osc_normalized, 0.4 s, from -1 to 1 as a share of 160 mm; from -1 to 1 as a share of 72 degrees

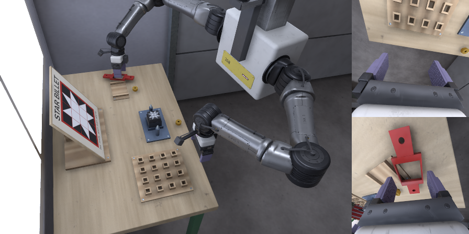R 455 -453 44, 7 23 -97, -60 -77 -23, 72. L 410 218 163, 0 -1 -100, -25 -97 1, 94. Camera 862 683 1034, -38 -55 -75, -86 51 7

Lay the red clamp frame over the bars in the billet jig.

[0.000, 0.000, 0.000, 0.000, 0.000, 0.000, -0.53, 0.001, 0.036, -0.018, 0.000, 0.000, 0.000, -1.00]
